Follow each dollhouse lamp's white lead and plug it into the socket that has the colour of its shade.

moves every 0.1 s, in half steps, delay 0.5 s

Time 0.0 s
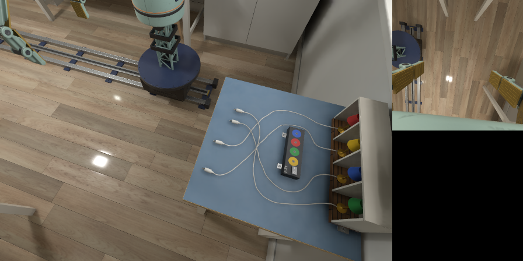C563 R412587363500600500468500405176e431419444

hold
B504500500
B515500500
B531500500
B545500500
B553500500
B556500500
B554500500
B546501500
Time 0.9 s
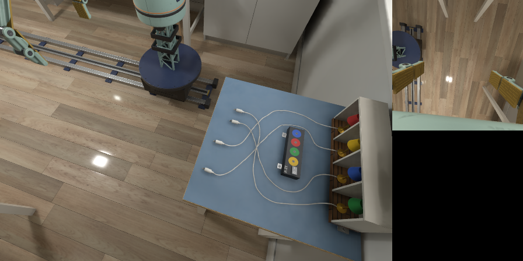C563 R417587361501600500468500405176e436418443

B534501500
B518500500
hold
hold
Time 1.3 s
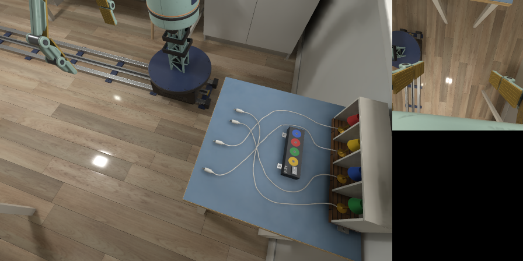C563 R439587354500600500468500405176e457418436

hold
hold
hold
R516504495
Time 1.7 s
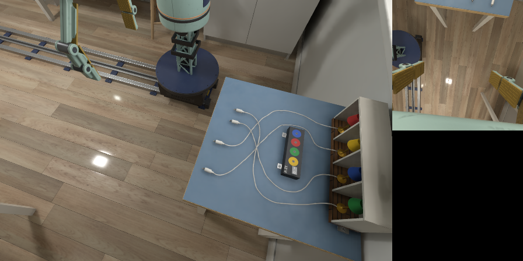C563 R448587351499600500468500405176e467419432

R537508491500500502500
R566516483502500504500
R588520477502500506500
R603524470502500506500
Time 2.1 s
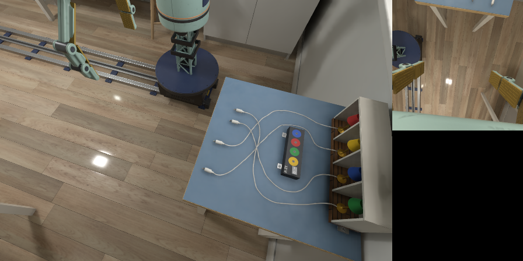C563 R447587352500600500468500405176e466419433

R609524470502500504500
R609524470502500504500
R609524470502500504500
R609524470500500504500
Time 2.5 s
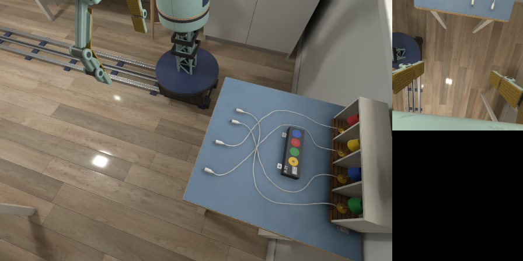C563 R459589348498600501468500405176e473420429

R607524470500500502500
R608526472500500502500
R609524470500498502500
R609524470500498502500
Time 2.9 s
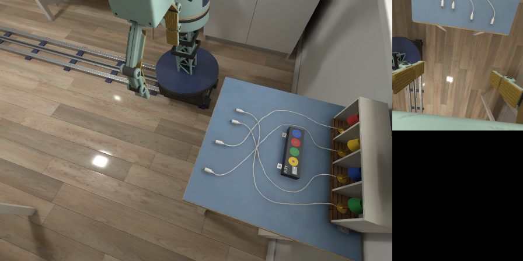C563 R482594342493600503468500405176e488425422

R608524472500500502500
R608526472500500502500
R609524470500500504500
R607526470500500504500
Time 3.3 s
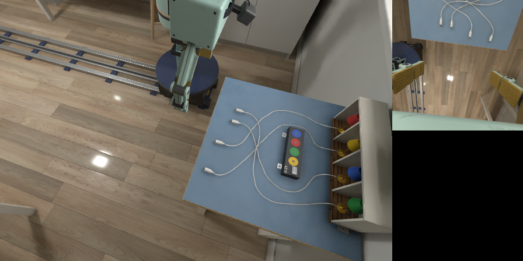C563 R504599336489599504468500405176e503432415

R609526470500500502500
R609524470500498502500
R607524470500498502500
R604526472500500502500
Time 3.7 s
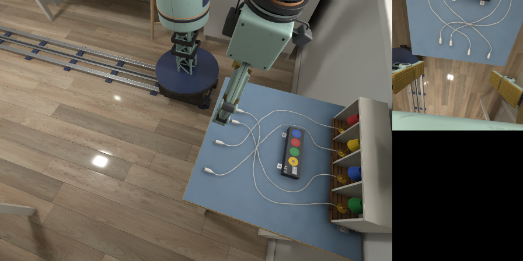C563 R527604330485599505468500405176e518441409

R596524473500500502500
R576518480500500502500
R551512486
R523506494
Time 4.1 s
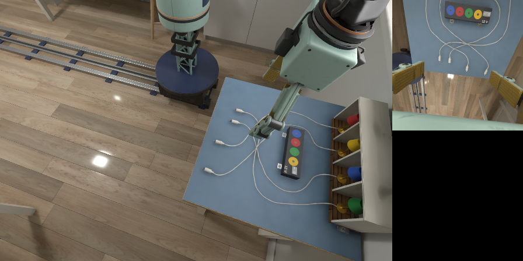C563 R549609323481598507468500405176e533453404

hold
R498500500
hold
hold
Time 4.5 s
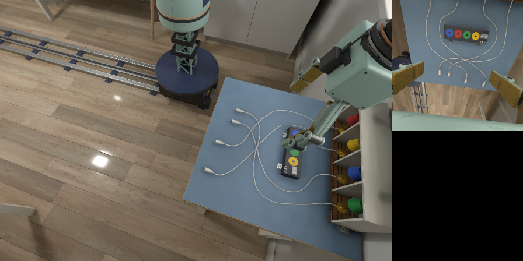C563 R566613319478597508468501405176e544464401

hold
hold
hold
hold
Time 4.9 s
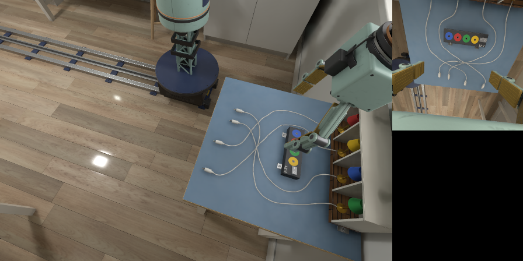C563 R566613319479598507468500405176e544463401

R495508508502500506460
R491518517503500512460
R485536533506500521460
R479546544510500527460
R476558552511502533460
R474560554511502537460
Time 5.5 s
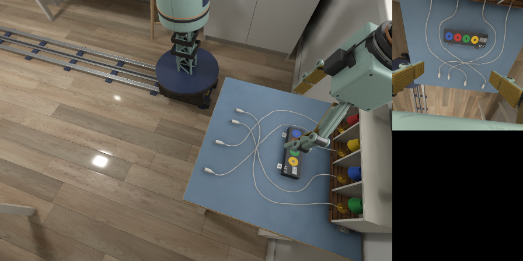C563 R566613319479598507468500405176e544464401

R474562556511502537460
R471564558513502537460
R472562556513500535460
R476558550511500533460
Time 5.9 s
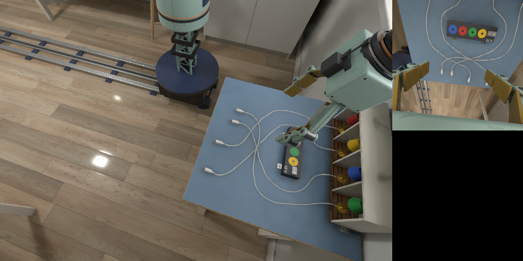C563 R563621326466593512467500405142e552472399

R481542539508500527460
R488528525507500519467
R493514513
R498506504
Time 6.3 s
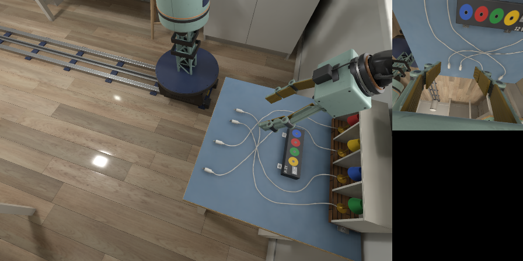C563 R557634338445581520466500406084e562488396

hold
hold
R492504503502500504500
R483510509503500510500
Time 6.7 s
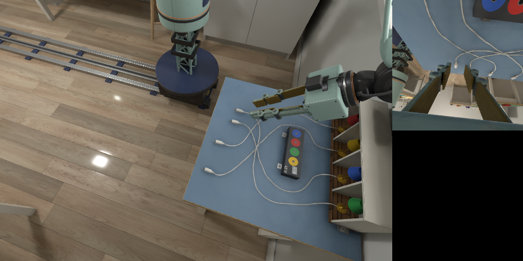C563 R554641345433570524466500406029e568498395

R471520512505500514500
R465522515507500519500
R467526513507500517500
R477526510505498512500
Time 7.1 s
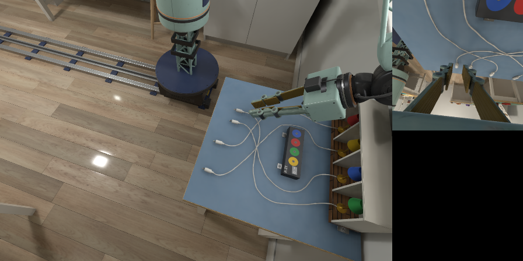C563 R554642345432569524466500406030e568499395

R486520505501498508500
R492514503
hold
hold
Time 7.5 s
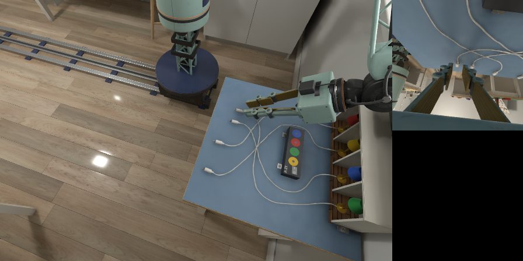C563 R547646348426561527466500406030e569508392

R500502500500500500471
hold
hold
hold
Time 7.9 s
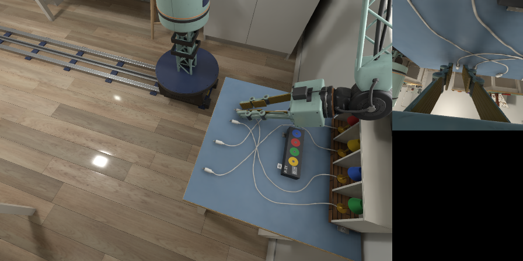C563 R545649349423557528466500406030e570512392

hold
hold
hold
hold
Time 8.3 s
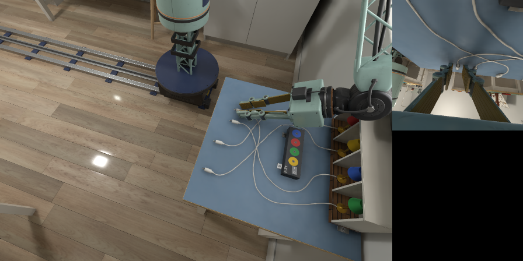C563 R545650349423557528466500406026e570512391

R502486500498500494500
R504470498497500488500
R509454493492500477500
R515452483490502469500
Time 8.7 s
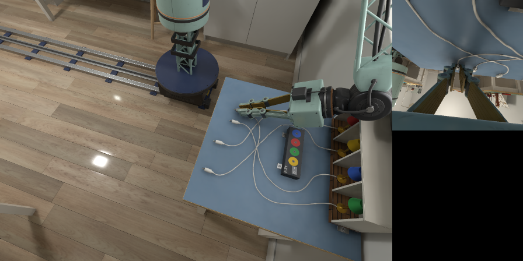C563 R545650349423557528466500406012e570512391

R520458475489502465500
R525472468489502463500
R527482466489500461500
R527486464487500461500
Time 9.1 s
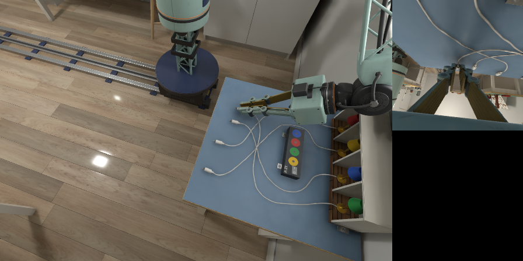C563 R546645348427563525467500406012e568502393

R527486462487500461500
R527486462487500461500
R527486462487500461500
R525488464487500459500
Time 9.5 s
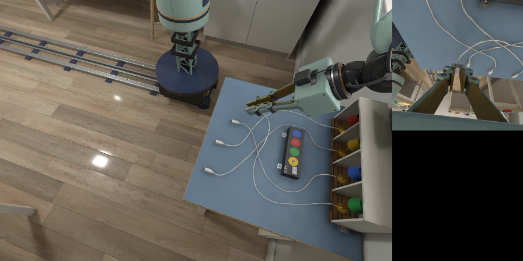C563 R550638342444581520467500406012e559484396

R527488462487500459500
R525490462487500459500
R527490464487498461500
R527492464487498461500
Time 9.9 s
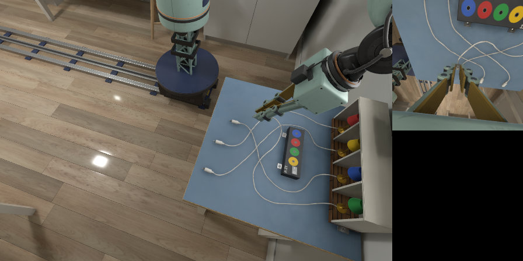C563 R556636335467594512467500406012e549471398

R525492464487500461500
R525492462489500459500
R523494464489500461500
R525494466489500463500
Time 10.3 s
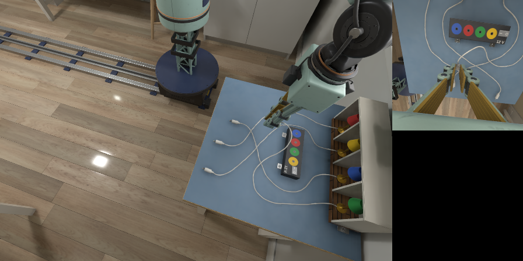C563 R561633327492600503468500405012e539462399

R522494470489500465500
R522496470489498465500
R522502470491498465500
R526514472491500467500
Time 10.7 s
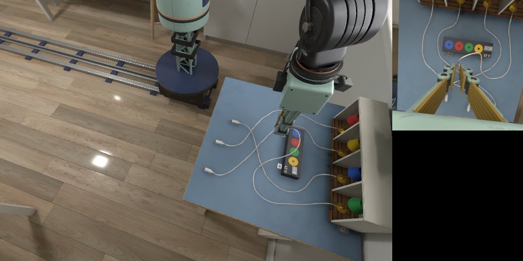C563 R567632319517598495468500405012e529459398

R526526476490500469500
R523532484490500475500
R517532489493500481500
R508522495497500488500
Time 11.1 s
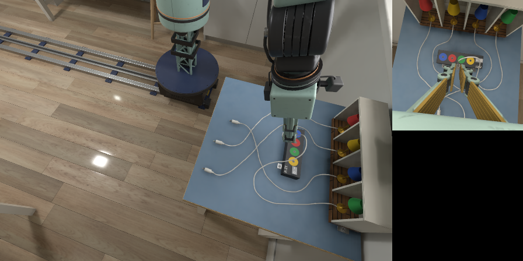C563 R571631313538592488469500405012e521461395

R504510498498500494500
hold
hold
hold
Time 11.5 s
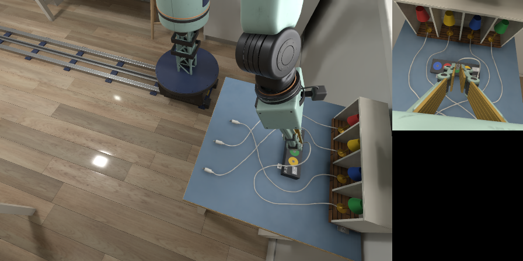C563 R575636309552584483469500405012e517468389

hold
R502500502
R502502502
hold
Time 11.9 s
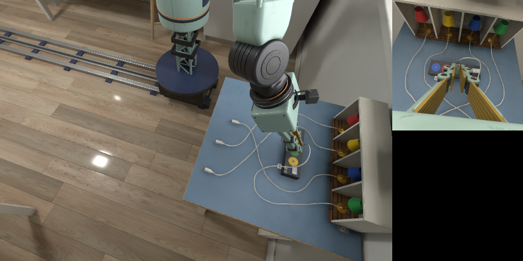C563 R576638309555582482469500405012e517470388

hold
hold
hold
R500504500
R500508500
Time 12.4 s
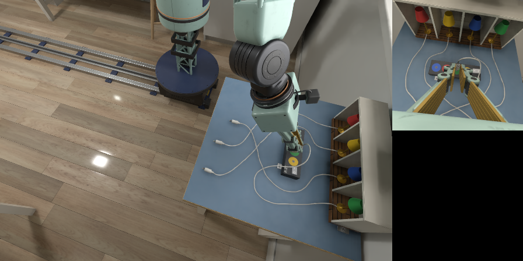C563 R576638309554582482469500405012e517470388

R500512500
R500512500
R500510500
R500510500
R500512500
R500516500
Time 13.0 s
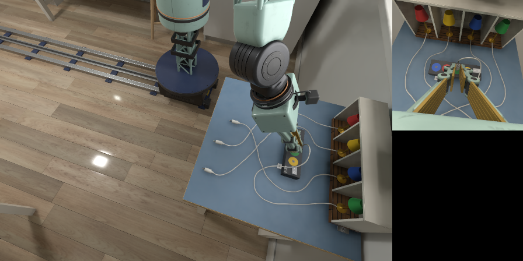C563 R576639309554582482469500405012e517471387

R500516500
R500520500
R500524500
R500526500
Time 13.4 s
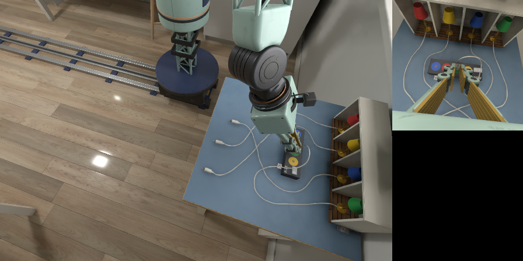C563 R576641309555582482469500405012e517472387

hold
hold
R500500500502500502500
hold
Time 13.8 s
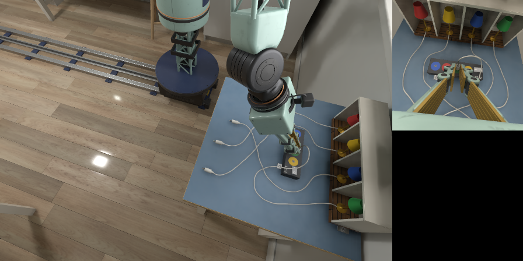C563 R576642309556581482469500405012e516473386

hold
hold
hold
hold
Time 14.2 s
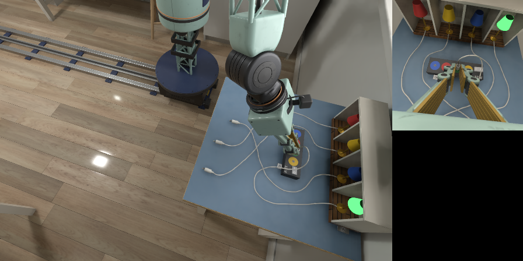C563 R576643309556581482469500405012e516474386

R500502500500500502510
hold
hold
R500500500
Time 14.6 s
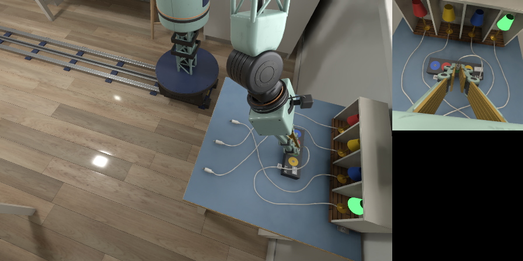C563 R576643309555581482469500405012e517474386

R496494502
R483486507502500502500
R471478512503500508500
R462470519507500519500
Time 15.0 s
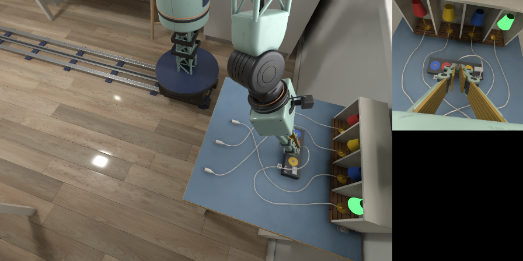C563 R576643309555582482469500405021e517474386

R462472525508500527508
R470482524510498531500
R480492521510498531500
R487498517510498531500
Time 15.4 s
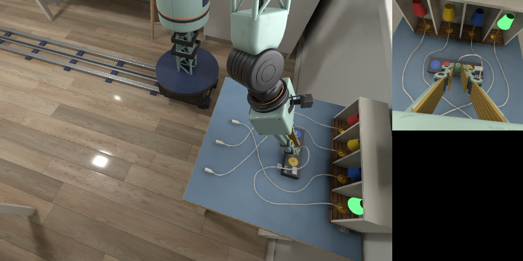C563 R574641310554583483469501405022e516471387

R489498517510500531500
R489498517509500533500
R486500519511500535500
R484498521511498537500
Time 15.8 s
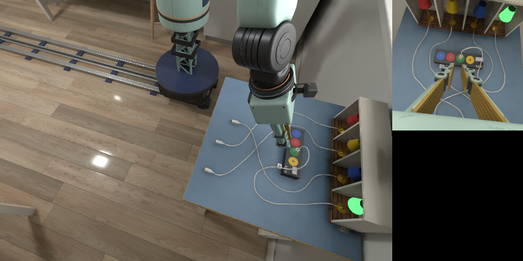C563 R567636315540591487469500405025e519463393

R482500521511498539500
R484502523511498541500
R484502525513500543500
R484502523513500543500
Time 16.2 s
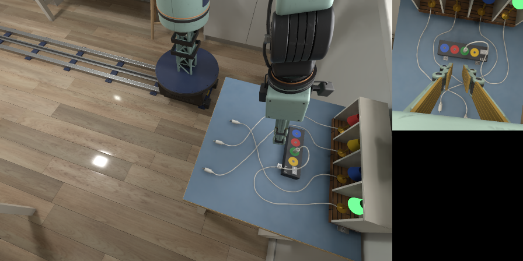C563 R565636319521598494469500405030e527462396

R482502523511498543500
R482502523511498543500
R484504523511498541500
R482508523511500541500
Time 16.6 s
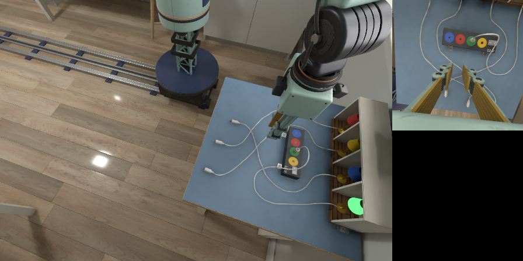C563 R561636323496600502471501404030e538466397

R478510522511500543500
R479514518511498543500
R477518514511498541500
R473520512511500539500
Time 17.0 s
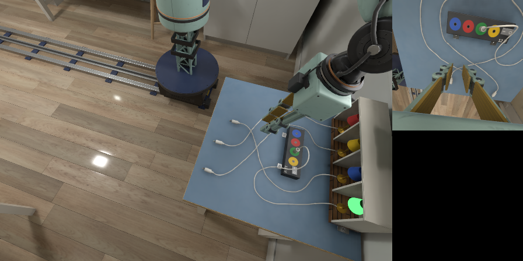C563 R558636328469595510471501404030e549475396

R477520510509500533500
R483516507506500525500
R490508503503498514500
hold
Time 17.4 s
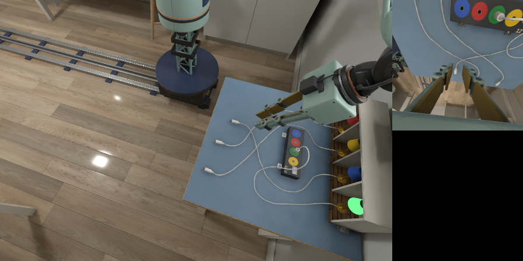C563 R554638332446582517471501404030e560490394

hold
hold
R492506503502500504500
R479512506501500508500
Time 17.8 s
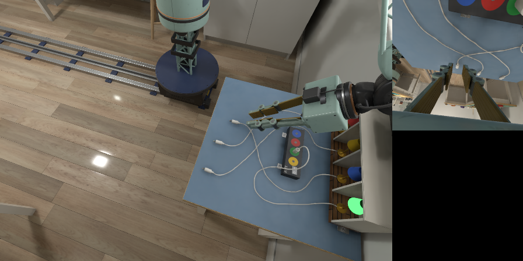C563 R550641334431570521471501404030e565503391

R467522511503500514500
R459524513505500518500
R465528511505500516500
R475526508503500512500
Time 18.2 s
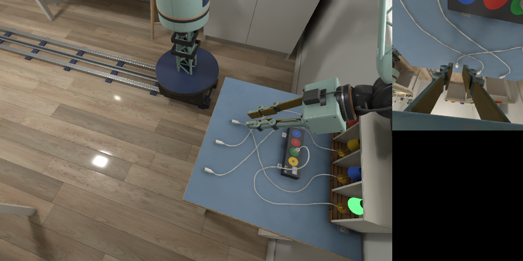C563 R549642334430568521471500404030e565504391

R488518505
R492516501
R496506500500500502500
hold
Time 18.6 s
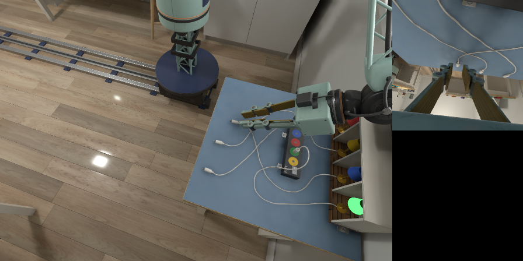C563 R542646336424561523471500404030e565512389

hold
R500502500500500500490
R500502500500500500490
R500502500500500498490
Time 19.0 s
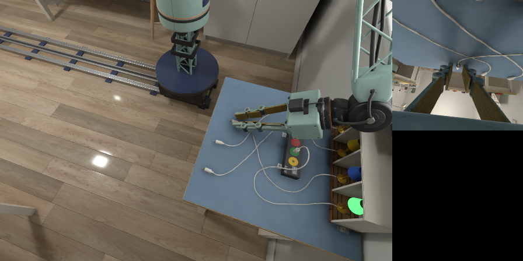C563 R540649337422557524471500404030e566516388

R500502500500500498476
hold
hold
hold
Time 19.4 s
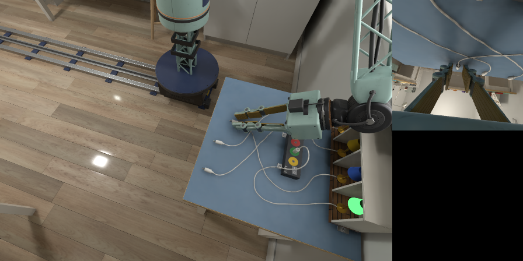C563 R540650337421557524471500404029e566517388

hold
hold
hold
R502488500498500496500
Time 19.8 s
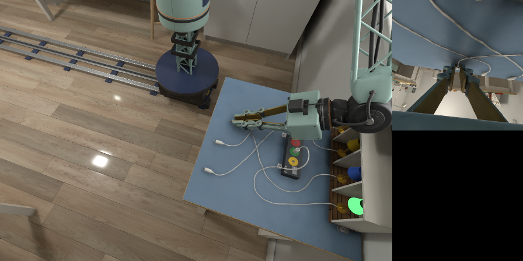C563 R540650337422557524471500404012e566516388

R504472500497500488500
R510454499494500477500
R518450495490500469500
R527458492489502463500
R533472491491502461500
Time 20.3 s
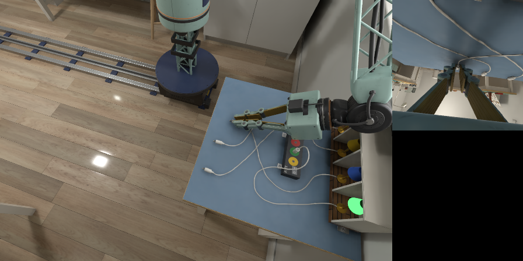C563 R540649337422557524471500404012e566515388

R535482491491502461500
R537484491491502461500
R537486491489502459500
R537486491489502459500
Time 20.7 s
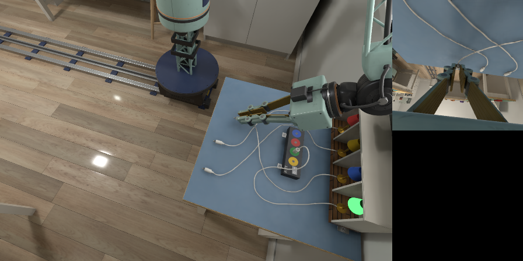C563 R543640336433572519472499404012e561494392

R537488491489502459500
R537488491489502459500
R537488491489502459500
R537488491491500459500
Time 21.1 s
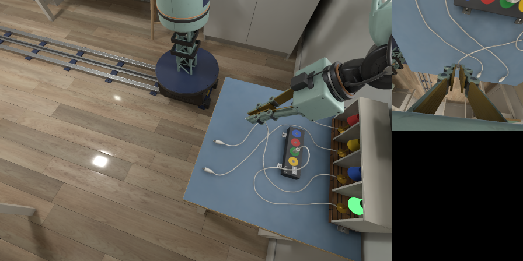C563 R551637334454588513471499404012e553478396

R537490491491500459500
R535492491489500459500
R535492491489502459500
R535492491489502461500
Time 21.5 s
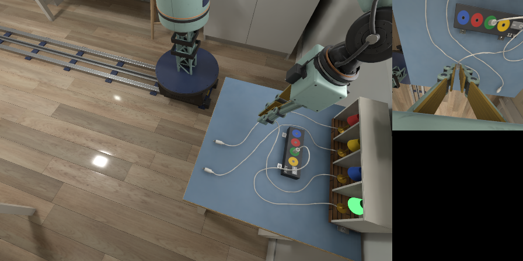C563 R558635332479598506470499405012e544465400

R531494490491500465500
R527496492492500469500
R525496494494500471500
R527496494494500471500
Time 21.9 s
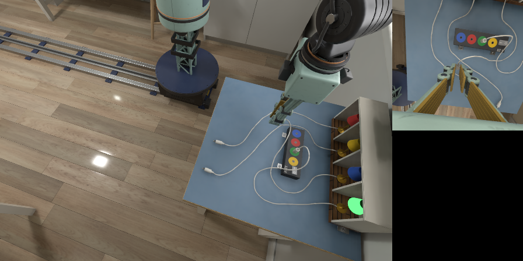C563 R566633331505600498470499405012e536457402

R525498494492500473500
R523498492492500473500
R525508494492500473500
R527518492492500473500
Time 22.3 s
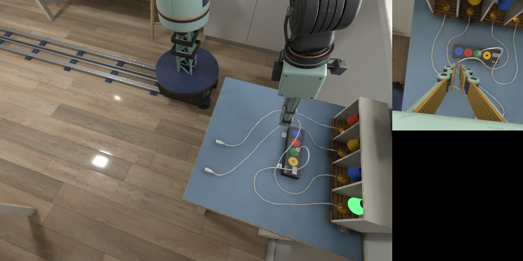C563 R572631329525596491469500405012e529454402

R527526492492500473500
R521530490494500477500
R517530491495498484500
hold
